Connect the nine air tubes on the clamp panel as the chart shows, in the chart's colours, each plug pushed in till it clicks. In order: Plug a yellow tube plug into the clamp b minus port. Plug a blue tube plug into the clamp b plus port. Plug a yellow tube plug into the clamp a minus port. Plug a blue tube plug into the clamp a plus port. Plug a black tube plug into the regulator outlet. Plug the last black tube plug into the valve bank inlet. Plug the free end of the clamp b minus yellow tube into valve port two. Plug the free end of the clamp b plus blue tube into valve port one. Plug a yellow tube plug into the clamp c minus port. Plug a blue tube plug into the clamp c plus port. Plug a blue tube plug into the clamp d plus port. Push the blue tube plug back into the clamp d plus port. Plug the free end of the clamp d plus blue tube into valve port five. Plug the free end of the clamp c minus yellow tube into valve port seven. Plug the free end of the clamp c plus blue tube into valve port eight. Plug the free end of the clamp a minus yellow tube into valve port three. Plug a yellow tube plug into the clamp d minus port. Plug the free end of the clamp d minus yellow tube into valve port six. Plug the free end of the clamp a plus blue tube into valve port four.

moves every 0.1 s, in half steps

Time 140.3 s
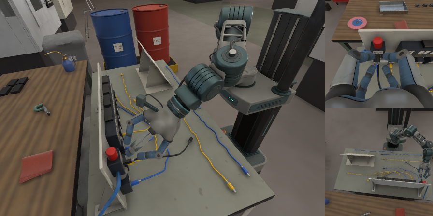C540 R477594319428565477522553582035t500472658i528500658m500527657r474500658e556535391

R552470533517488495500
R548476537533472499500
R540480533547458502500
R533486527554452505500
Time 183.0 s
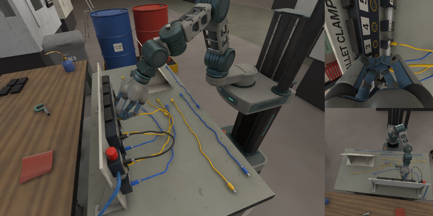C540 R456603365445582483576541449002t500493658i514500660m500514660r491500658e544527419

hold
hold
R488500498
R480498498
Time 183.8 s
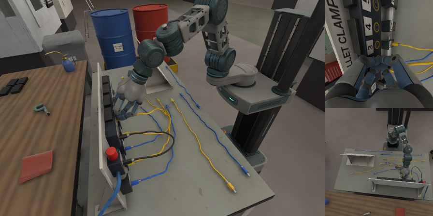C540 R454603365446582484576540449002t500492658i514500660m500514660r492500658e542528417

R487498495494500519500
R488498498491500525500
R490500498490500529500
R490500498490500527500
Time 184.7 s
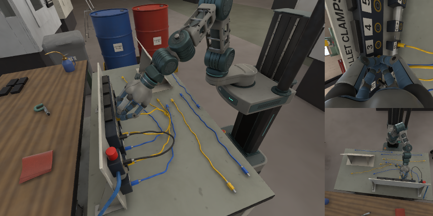C540 R455603365431569479567551447003t500493658i514500660m500514660r491500658e547525420

Rt500517488i468500477m500468477r528500479
R498496500t500496497i492500491m500492491r503500493
R500498500t500482501i510500497m500510497r485500499
R502498500t500483501i512500498m500512498r483500500
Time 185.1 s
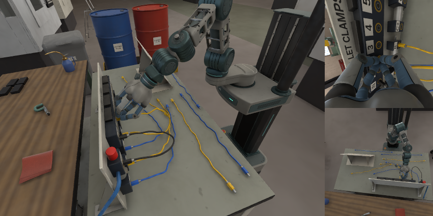C540 R454603365430568479567552446011t500486656i516500657m500517657r488500656e548525420

R506498501i513500499m500513499
R504494501t500491501i508500500m500507500
R505492503t500493501i502500501m500502501r494500502
R511482504i499500501m500499501r494500501
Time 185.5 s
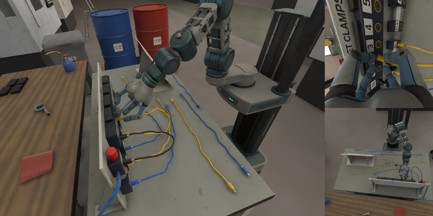C540 R456602365430568479566552446035t500474657i528500657m500528657r475500657e549525421

R517476506t500499500i501500500m500501500r498500500
R523466507t500506498i495500497m500495497r507500497
R528464512500502500500t500501500i499500500m500499500r501500500
R532482531500512498500t500503499i493500498m500493498r506500498
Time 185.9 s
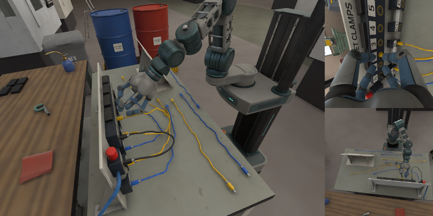C540 R460596367429568479566552446031t500475657i525500656m500525656r476500656e554522425

R532506552500522498500t500507497i487500495m500487495r512500495e521492519
R531522568501530496500t500499501i502500501m500502501r498500501
R528526581501534496500t500497502
R523530585501536496500
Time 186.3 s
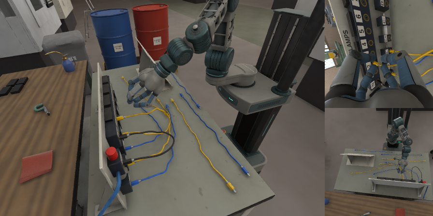C540 R467598381428569493555551434029t500475657i523500656m500523656r478500656e558521429

R514534587501538496500
R503538591501538496500
R495540591501538496500
R487546589501536496500
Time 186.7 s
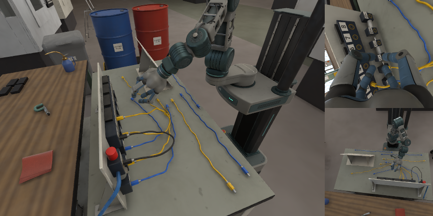C540 R468606400430571512537549421033t500474658i526500657m500526657r474500657e557521428

R480552586501534496500
R472554584501534496500
R466554583500532498500
R461556580498530498500
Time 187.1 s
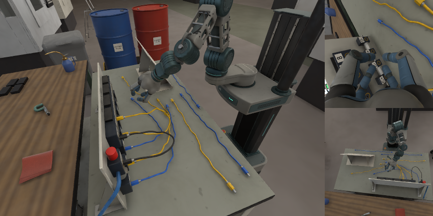C540 R463617418437572528518549415033t500474658i526500657m500526657r474500657e548524425

R457556577498530498500
R454554574498528498500
R453552570498526498500
R459540557498520500500
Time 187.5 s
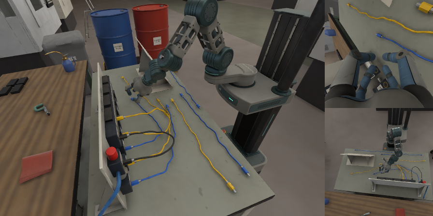C540 R454629434446574540501548412033t500474658i526500657m500526657r474500657e534531424

R471528539500514500500
R486514519500508500500
R492506509
R495502503
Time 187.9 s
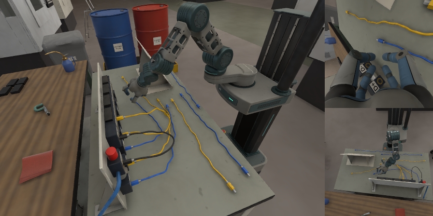C540 R449633440449574543494547412033t500474658i526500657m500526657r474500657e528535425

hold
R500502500500500500500
hold
hold
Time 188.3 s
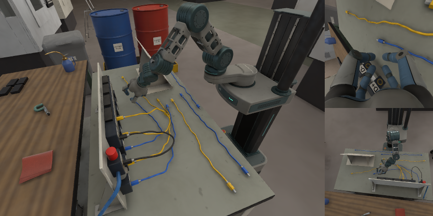C540 R449634440449574543494547412033t500474658i526500657m500526657r474500657e528535425

hold
R494512521498506500500
R487524544498512498500
R479536563497516495500
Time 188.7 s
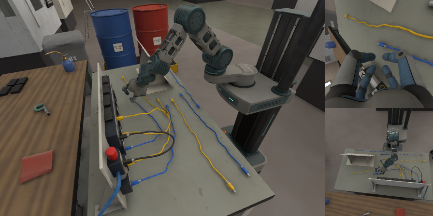C540 R447637446453575545490547412033t500474658i526500657m500526657r474500657e525537426

R478540565495516495500
R482540557496514497500
R486538546496510499500
R490538527498506500500
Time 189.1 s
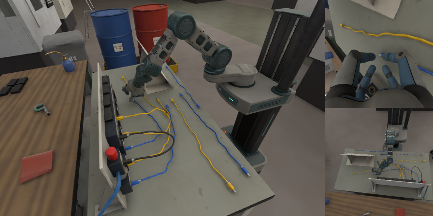C540 R444646457459578547483544412033t500474658i526500657m500526657r474500657e518543431

R493536515
R497530505
R498522502
R500512500
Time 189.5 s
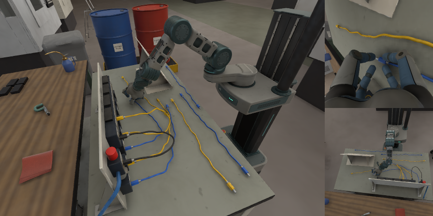C540 R443651459459578548482545412033t500474658i526500657m500526657r474500657e514547431

R500504500
hold
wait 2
R500502500t500505500i496500500m500496500r505500500
hold
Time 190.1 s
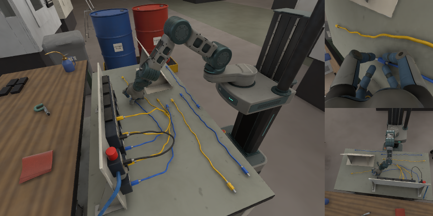C540 R443651458459578548482545412033t500474658i526500657m500526657r474500657e514548431

R500504500t500506500i496500500m500496500r505500500
Rt500506500i496500500m500496500r505500500
R500504500t500506500i496500500m500496500r505500500
Rt500506500i501500500m500501500r505500500
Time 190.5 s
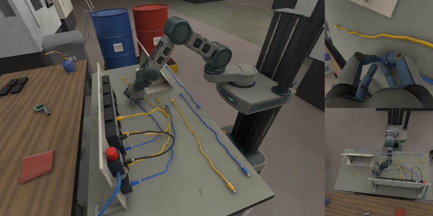C540 R443652458459578548482545412019t500483658i521500657m500521658r482500657e514548431

Rt500506500r505500500
R500500500t500506500r505500500
Rt500506499r505500500
R500498500t500506499r505500500
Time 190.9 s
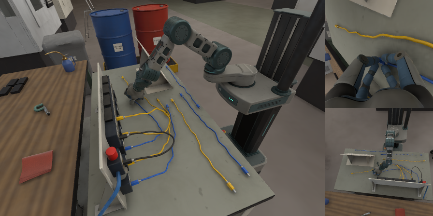C540 R443652458459578548482545412013t500490658i522500657m500522657r487500658e514548431

Rr506500499
Rr507500499
Rt500503498i498500499m500497499r505500497
R500498500t500506496i493500497m500493497r509500494
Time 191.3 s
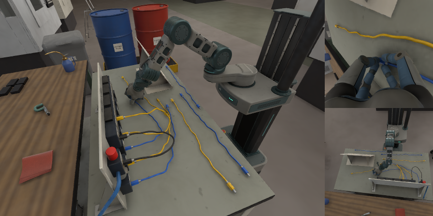C540 R443652458459578548482545412012t500491658i522500657m500522657r488500659e514548431

R500494500t500509495i488500495m500488495r514500492
R500488500t500509495m500489495r514500492
R502480500
R502474500
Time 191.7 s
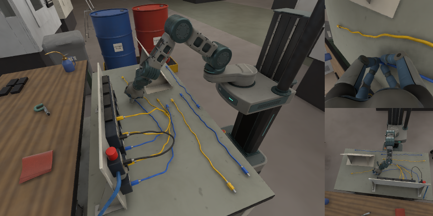C540 R443649458459578548482545412008t500492657i520500656m500520656r489500658e515546432

R500470500
R498470500
R500480500
hold
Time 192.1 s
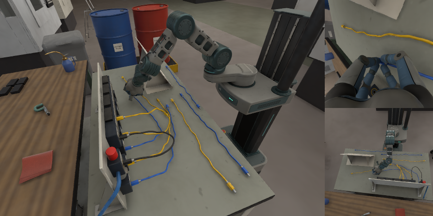C540 R443644458459578548482544412008t500492657i520500656m500520656r489500658e517543432

hold
hold
R498512500
R500526500
R500534500
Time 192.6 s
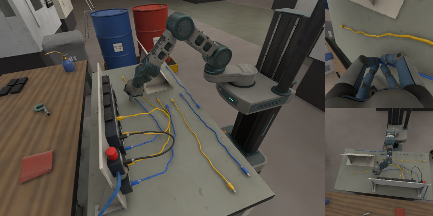C540 R443647458459578548482545412008t500492657i520500656m500520656r489500658e516545432

R500532500
R500520500
hold
hold
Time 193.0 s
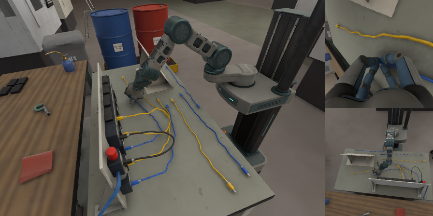C540 R443651458459578548482545412008t500492657i520500656m500520656r489500658e514547431

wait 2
Rt500504498i495500498m500495498r507500497
Rt500499500i501500500m500500501r501500500
Rt500498500i502500500m500502500r498500500
Rt500496500i504500500m500504500r496500500
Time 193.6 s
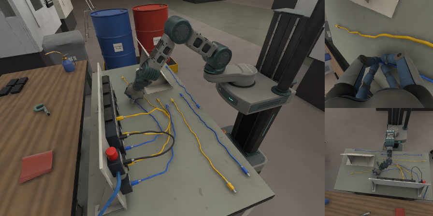C540 R443651458459578548482545412012t500490658i522500657m500521657r487500659e514547431

Rt500485500i510500500m500511499r488500499
Ri514500500m500514500r488500499
Rt500489499i508500500m500508500
Rt500495500i500500501m500500501
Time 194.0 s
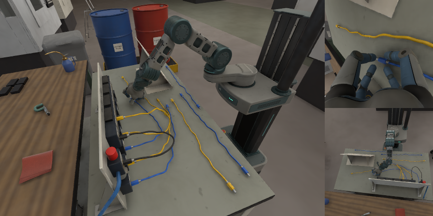C540 R443651458459578548482545412038t500476658i533500657m500533657r476500658e514547431

R500488500i496500501m500496501
R500468498t500499500
R504452489500498500500i496500500m500495500
R510448471502492502500i496500500
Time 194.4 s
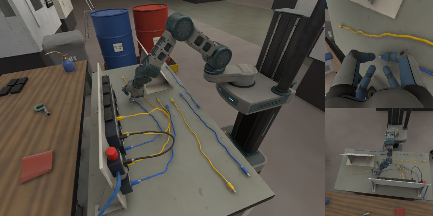C540 R443645458458578547483544412036t500474657i529500658m500529658r474500658e517544432

R517452450504488503500
R522458433505486503500
R525466432504486503500
R520472443504486503500
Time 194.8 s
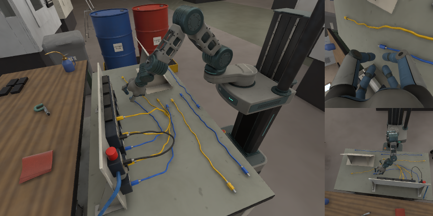C540 R447636445452575545491546412034t500474657i526500658m500526657r474500658e525537426

R514480464
R506490479502496500500
R502498490
R501500496500498500500
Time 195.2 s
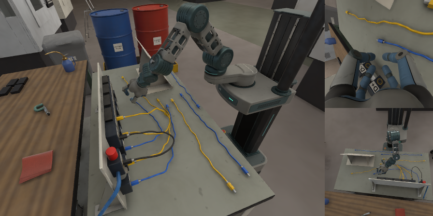C540 R449634440449574544494548412034t500474657i526500658m500526657r474500658e528535424

hold
R500498500
hold
hold
hold
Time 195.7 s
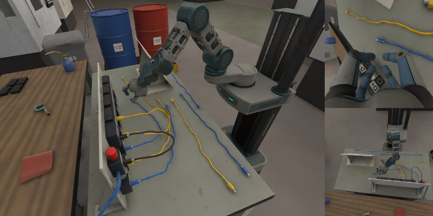C540 R449633440449574543494547412034t500474657i526500658m500526657r474500658e528535424

R493514523498504500500
R486526546498508498500
R478536565497510495500
R478538567495508497500
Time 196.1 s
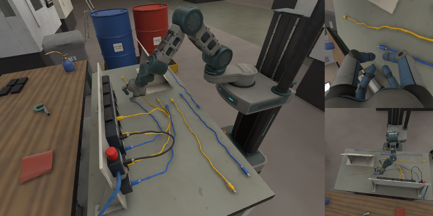C540 R446639449453576545490546412034t500474657i526500658m500526657r474500658e524538427

R479538561496508497500
R484538548496506497500
R488540528
R492538517
